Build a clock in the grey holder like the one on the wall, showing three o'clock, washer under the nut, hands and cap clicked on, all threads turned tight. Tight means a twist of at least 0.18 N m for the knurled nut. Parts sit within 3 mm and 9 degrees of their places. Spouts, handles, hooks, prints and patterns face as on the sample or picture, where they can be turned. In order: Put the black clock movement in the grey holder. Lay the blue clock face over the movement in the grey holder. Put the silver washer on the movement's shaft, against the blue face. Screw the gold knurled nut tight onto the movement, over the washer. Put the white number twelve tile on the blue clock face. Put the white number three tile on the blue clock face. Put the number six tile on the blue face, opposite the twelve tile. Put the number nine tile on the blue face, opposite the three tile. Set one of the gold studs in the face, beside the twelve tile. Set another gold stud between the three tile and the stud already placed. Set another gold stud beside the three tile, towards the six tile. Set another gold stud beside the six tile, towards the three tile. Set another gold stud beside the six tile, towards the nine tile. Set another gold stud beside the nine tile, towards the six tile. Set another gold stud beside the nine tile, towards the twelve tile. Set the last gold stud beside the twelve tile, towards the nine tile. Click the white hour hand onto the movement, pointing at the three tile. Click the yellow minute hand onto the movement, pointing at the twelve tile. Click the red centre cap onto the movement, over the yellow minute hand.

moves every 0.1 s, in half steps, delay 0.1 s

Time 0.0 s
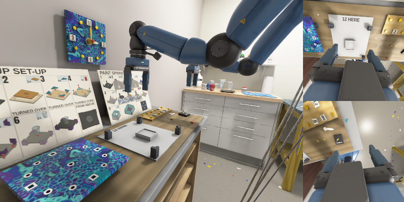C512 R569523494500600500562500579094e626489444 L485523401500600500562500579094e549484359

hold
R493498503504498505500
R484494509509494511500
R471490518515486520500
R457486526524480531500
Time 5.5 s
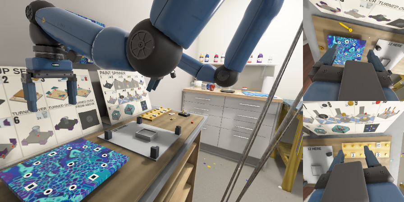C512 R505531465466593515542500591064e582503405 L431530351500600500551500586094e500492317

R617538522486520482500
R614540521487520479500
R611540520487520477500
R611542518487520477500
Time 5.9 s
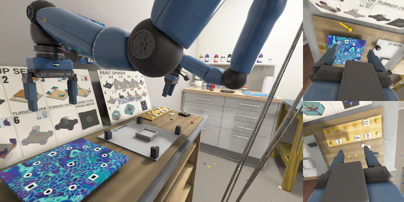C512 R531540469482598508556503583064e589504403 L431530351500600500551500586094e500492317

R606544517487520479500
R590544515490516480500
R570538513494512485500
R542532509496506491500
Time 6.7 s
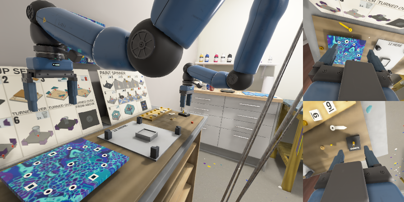C512 R556554473500600500569500573064e592505402 L431530351500600500551500586094e500492317

hold
hold
hold
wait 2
R497498499
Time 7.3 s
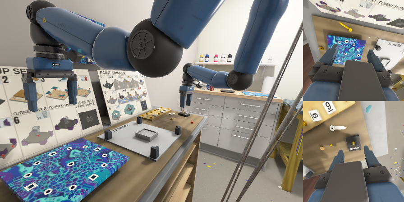C512 R556554473500600500569500573064e592505402 L431530351500600500551500586094e500492317

hold
hold
hold
R499514503
R498532505
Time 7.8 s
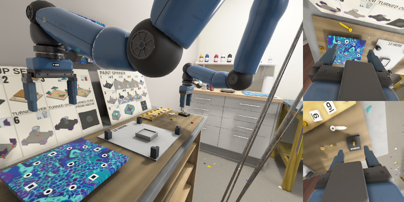C512 R556554473500600500569500573064e592505403 L431530351500600500551500586094e500492317

R499546503
R501550502
R500544500
R500530500
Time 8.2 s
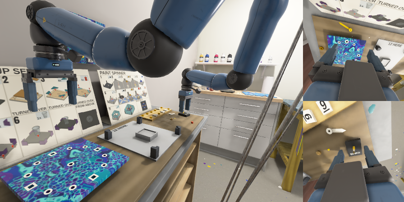C512 R555565474500600500569500573064e592504403 L431530351500600500551500586094e500492317

R502514499
R502504499
hold
R500500500500500500460
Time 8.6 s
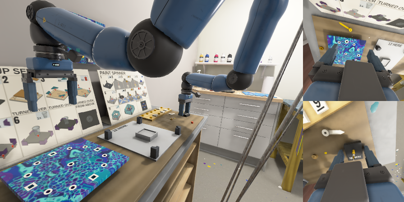C512 R556568474500600500569500573064e592505403 L431530351500600500551500586094e500492317

R500498500500500500460
R500498500500500500460
R500500500500500500460
R499500498500500500460
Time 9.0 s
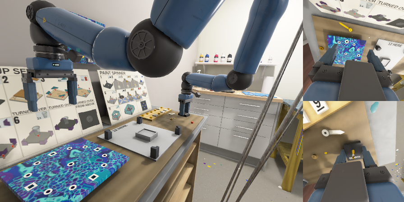C512 R556568474500600500569500573050e592504403 L431530351500600500551500586094e500492317

R500500500500500500490
R500500500500500500490
R500500500500500500490
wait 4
R494490491
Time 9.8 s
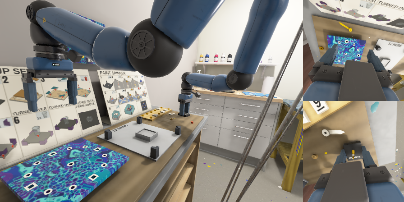C512 R555568474500600500569500573049e592505403 L431530351500600500551500586094e500492317

R485478478500498500500
R472474457500496500500
R459476435500494500500
R445476417500494500500
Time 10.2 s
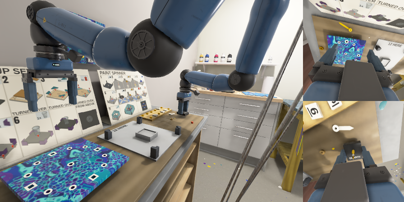C512 R549563465500600501566499575049e593505398 L431530351500600500551500586094e500492317

R438478404498494501500
R435482399498492501500
R433484398498492501500
R433486398498492501500
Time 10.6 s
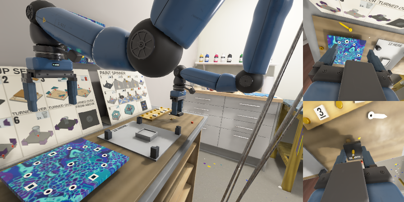C512 R535558443501600501562499578049e596506392 L431530351500600500551500586094e500492317

R432488400498492501500
R431488399498494501500
R433490398498494501500
R432492396498492501500
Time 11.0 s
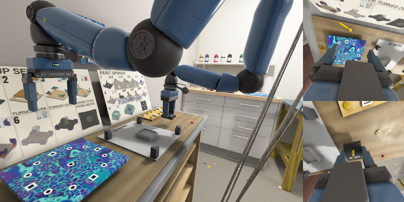C512 R520556421501600501558499581049e593506391 L431530351500600500551500586094e500492317

R430494397498492501500
R431496399498492501500
R432500402499494503500
R441504414499494503500
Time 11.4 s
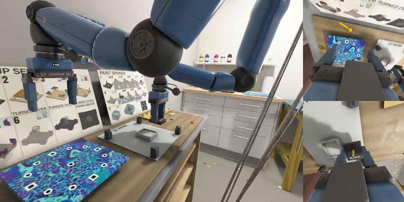C512 R505556399500600501553499585049e584505390 L431530351500600500551500586094e500492317

R453508431498494501500
R469512456
R484516476
R494514491
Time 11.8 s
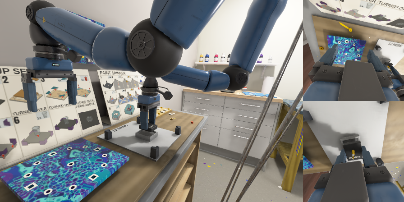C512 R498558388500600500551500586049e578503388 L431530351500600500551500586094e500492317

R497508499
hold
hold
hold
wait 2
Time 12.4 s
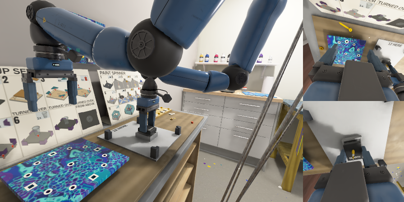C512 R498560388500600500551500586049e578503388 L431530351500600500551500586094e500492317

R499500503
R497502503
R498508501
R500512500
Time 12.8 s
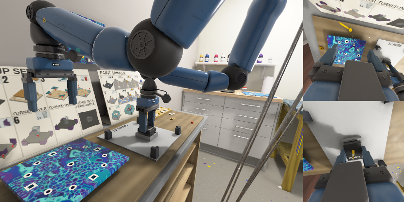C512 R497561388500600500551500586049e577503388 L431530351500600500551500586094e500492317

R500512500
R500508500
hold
R500502500500498500500
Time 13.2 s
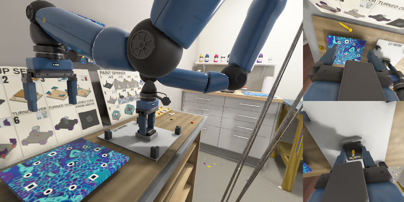C512 R497562388500600500551500586049e577503388 L431530351500600500551500586094e500492317

hold
hold
R500502500500500500510 L501504491500508500476
R500498500 L501508482500518500500
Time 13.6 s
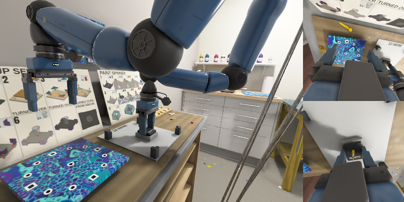C512 R497562388500600500551500586049e577503388 L431530350500600500553500585094e501492317

R500486500 L503512471500534500500
R499470498500504500500 L506514461500548500500
R495454493500520500500 L508520449500554500500
R488444487500536500500 L508524439500556500500
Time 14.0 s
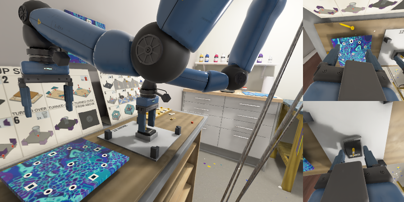C512 R497556388500600500556500583059e576503388 L432534342500600500578500563070e504495312

R474442472500554500500 L508530430500556500500
R459448456500570500510 L509534425500558500500
R444462443500576500500 L508536423500558500500
R437480435499576498500 L509536425498558501500
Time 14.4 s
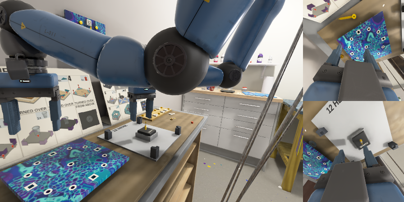C512 R488546379500600501588500547059e567500386 L434541326500600501597500524070e509498305

R433498435498576501500 L509538425498558501500
R434512434498576501500 L509538427500558500500
R440526438498576501500 L510538433500558500500
R448534446501574502500 L508536441498556501500
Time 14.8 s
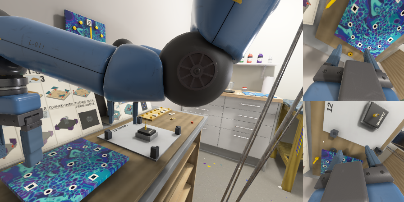C512 R473548365501600500600499490069e552492379 L435549310500600501598500480070e514501299

R460540460501564502500 L506534452498548501500
R472542474499550503500 L504532466500538500500
R486536486498530501500 L503528481500522500500
R497526497498514501500 L501522493500508500500
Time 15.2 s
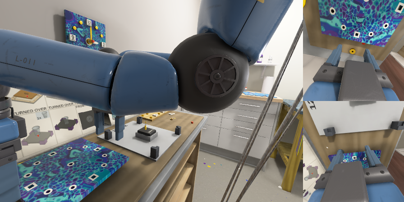C512 R467556358501600500589500454069e544486376 L436557301500600500588500453070e516501297

R501514502 L502510499
hold
R500500500
L500500500
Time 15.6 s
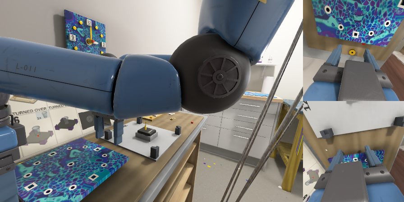C512 R467558358500600500588500452069e544486376 L436558301500600500588500452070e516501297

L500502500
R499508498 L499508503
R498516496 L500514506
R498520496 L500520506
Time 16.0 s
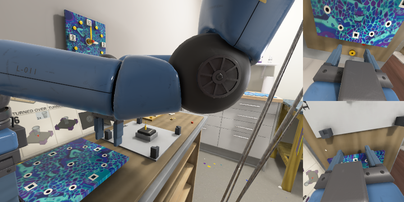C512 R467560358500600500588500452069e543485375 L436560302500600500588500453070e516501297

R499522498 L502522504498502501500
R498520494 L503518507
R494512490 L506512510
R491504484 L510506513
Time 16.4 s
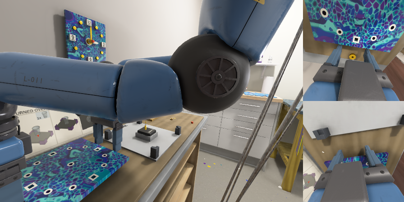C512 R466564356500600500588500452069e541483374 L437564304500600499588500452070e517502298

R491500484 L509502516
R494500485 L508500514
hold
L508504514504500498500
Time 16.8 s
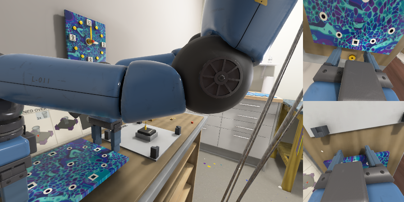C512 R466564356501600501588500452069e539481374 L437564304499600498588500452070e517502298

hold
R494496485 L508502514
R495486487 L509490516
R494470491497498503500 L512476519504498498500
R496450506497488503500 L528458526504490498500
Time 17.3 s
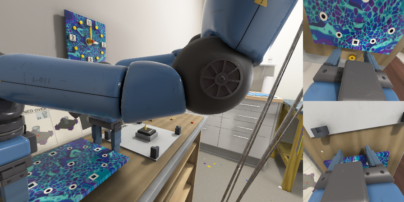C512 R466563356501600502588500452069e541483374 L438562305499600498588500452070e518502298

R498442522496476502500 L551450535506478498500
R496446545496462502500 L579452550506462498500
R496454560494450502500 L601460563504450500500
R495464562494444502500 L611470576504444500500
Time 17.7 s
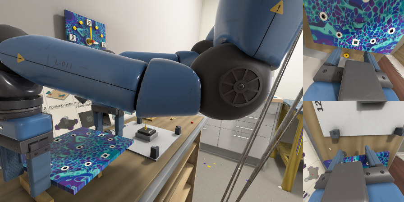C512 R466553367501600502596500472070e545487380 L449553310500600498596500472070e530505298

R496476560496442500500 L614480583506442500500
R498486553496442500500 L612488591506442500500
R500494548495442498500 L610494596507444501500
R504498542497442497500 L607494604507444501500
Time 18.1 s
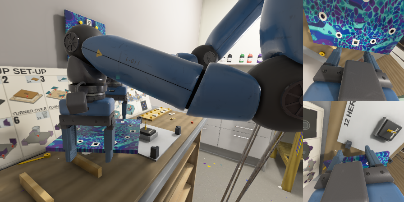C512 R465549384499600502599501516070e545488387 L474550325501600497599500516070e547506294

R509500537497442497500 L604494609507444501500
R514502533497442497500 L600494615506444504500
R518502529497444497500 L596494619506444504500
R523504525498444494500 L589494624508444503500
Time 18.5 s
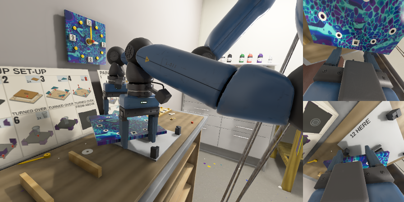C512 R465548395498600502582501557070e547489391 L498550346500600497582501557070e550506289

R526506522498444494500 L583494624507446501500
R532508520498454494500 L567496611505454502500
R535510516498466494500 L550500592505466502500
R533512512498482494500 L527502562505482502500
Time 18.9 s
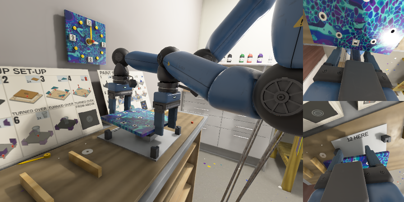C512 R468549401497600501555501583070e550491393 L517550368501600498555501583070e544506297

R529514508 L511504537
R522512500500498494500 L497500520
L492496512
hold
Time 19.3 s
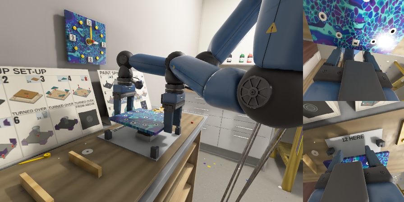C512 R470550404498600501551500586070e551492394 L521552374502600498551501586070e543506299

hold
hold
R516506496 L490492513
R516510498500500494500 L490494513506500504500
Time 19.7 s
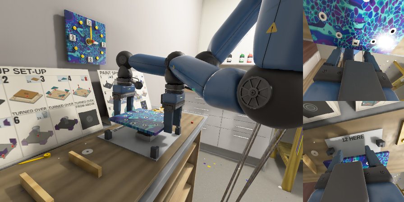C512 R470551404498600501551500586070e551492394 L521552374502600498551500586070e543506300

R517518495 L489502511
R516524491 L490512508503500503500
R516526491 L490516508
R514526492 L489518509
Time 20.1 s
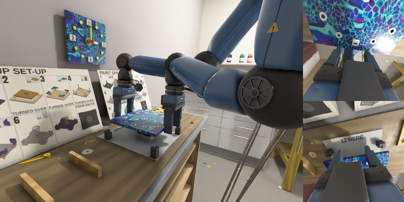C512 R471554405498600502551499586070e551492394 L521554374502600499551500586070e543506299

R515524494 L489516509
R515520494 L489510509
R515514494 L489504509
hold
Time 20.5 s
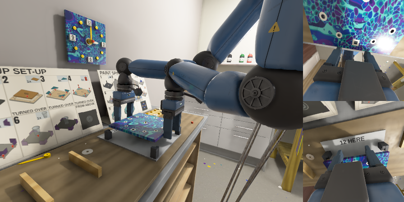C512 R471558405499600502551499586070e551492394 L521558374502600499551500586070e544506299

hold
hold
R516508491 L490498508
R516514491 L490502508
R516516491 L490506508
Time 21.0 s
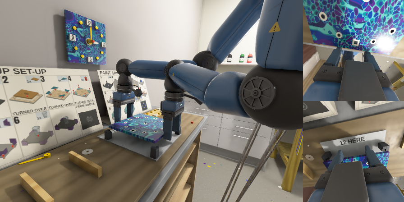C512 R471559405498600502551499586070e551492394 L521559374502600499551500586070e544506298

R514516492 L489508509
R514518492 L489508509
R515518494 L489506509
hold
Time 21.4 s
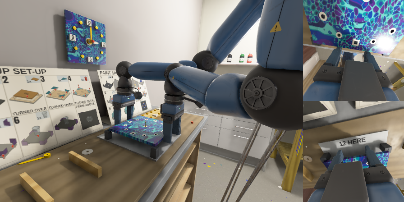C512 R471561404498600502551499586070e550491394 L521562374502600499551500586070e544506298

L489496511
hold
hold
R506506498 L499496503
R497504503 L508494499
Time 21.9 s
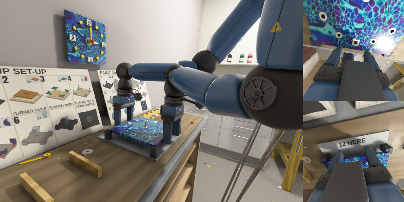C512 R471562404499600502551499586069e549491394 L521562374501600500551499586070e544506298

R494496507 L511490495
R491484506 L509484494
R500476504 L500476496
R509468507 L492470497
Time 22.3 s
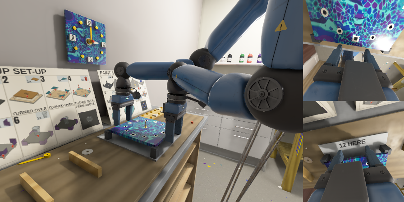C512 R469560406500600501551499586069e548490395 L522559373500600501551499586070e544506296

R534468521500504500500 L469474493500494500500
R560470536500506500500 L444480488500486500500
R582474549500508500500 L420486483500480500500
R595478559500510500500 L404490481498476501500
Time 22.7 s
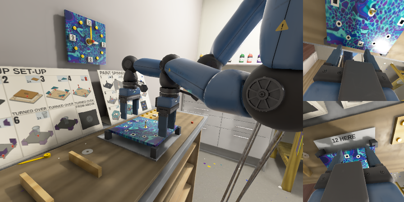C512 R481553413500600501554499584069e560496396 L511554371501600501543499590070e543506298

R604482564500512500500 L396496477498474501500
R605484563499512498500 L391500477498472501477
R605486563499512498500 L390504478499472503500
R604490564500512500500 L390508478499472503500
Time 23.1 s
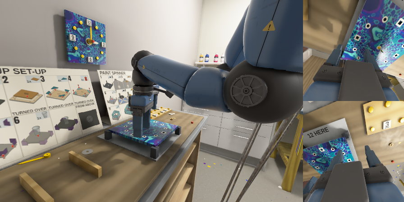C512 R504549426500600500561500579069e577503397 L487554366501600500523499597070e537505305

R604492564500512500500 L391510477501472502500
R606494565499512498500 L391514477500472500500
R605496563501512497500 L394520478498472501500
R600500561502512499500 L400526478499474503500
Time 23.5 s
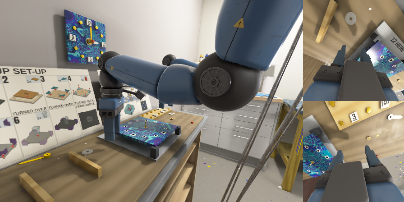C512 R527547440500600500568500573069e591505395 L464557361501600500502500600047e525503311

R589506555500512500500 L419532481499478503500
R574510544499510498500 L439534488499482503500
R549512530501508497500 L465532495499488503500
R529514518502506499500 L486526497
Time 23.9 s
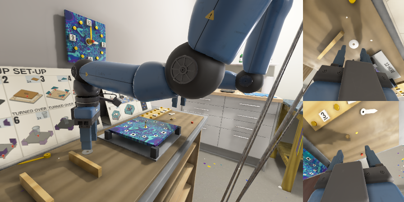C512 R542549450500600500574500568069e596506392 L450564358500600500488500599047e516499314

R512510508 L497516499
L502504499500500500500
R500500500 L502500499
hold
